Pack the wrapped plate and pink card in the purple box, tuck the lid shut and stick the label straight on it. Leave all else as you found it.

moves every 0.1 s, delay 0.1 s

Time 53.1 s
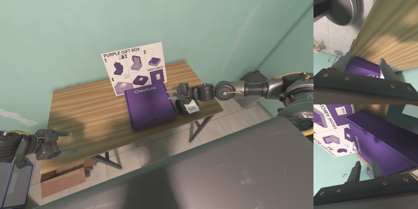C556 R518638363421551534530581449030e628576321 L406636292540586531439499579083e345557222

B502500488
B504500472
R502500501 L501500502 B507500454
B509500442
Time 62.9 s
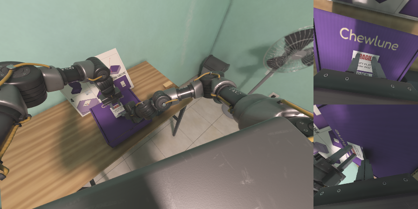C556 R451649336427564526543571444000e563594342 L438654352501600500579499561034e409557307

L500505500
hold
hold
R499500500500500500512
hold
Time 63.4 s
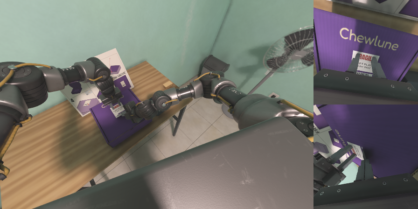C556 R451650337427564526543571444000e563594343 L438655353500600500579500561034e409557307

hold
L500504500
R502498497
R507495493
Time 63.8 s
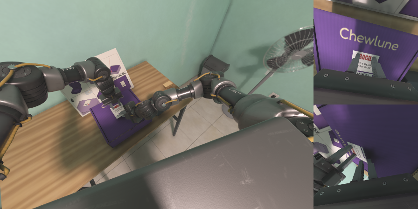C556 R451649336427564526543571444012e563594343 L438655353500600500579500561034e409557307

R515493492499500499500
R523494494
R528497499494499498500
R533502506485497495500e525475510
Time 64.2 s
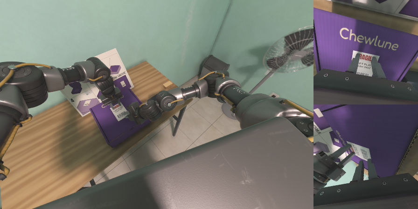C556 R458647333428565525544570443012e567593343 L438655353500600500579500561034e409557307

R534504512477495493500e523465513
R533505514474494491500
R529507513477495492500
R521511510483496494500
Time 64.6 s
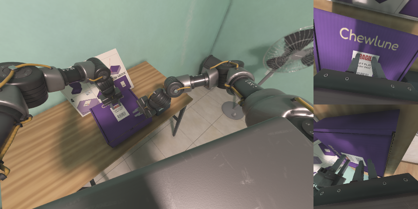C556 R471649337434575500553547429012e577583347 L438655353500600500579500561034e409557307

R512512506489498496500
R505507503
hold
hold
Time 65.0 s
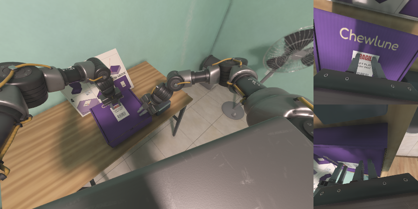C556 R476652339437577488557535425012e579580347 L438655353500600500579500561034e409557307

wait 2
R499501501
R498501501
R498501501
R499501501
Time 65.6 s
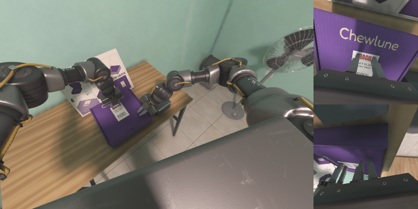C556 R475652339437577488557535426012e578580347 L438655353500600500579500561034e409557307

hold
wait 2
R500502501
R500504501
R500505500
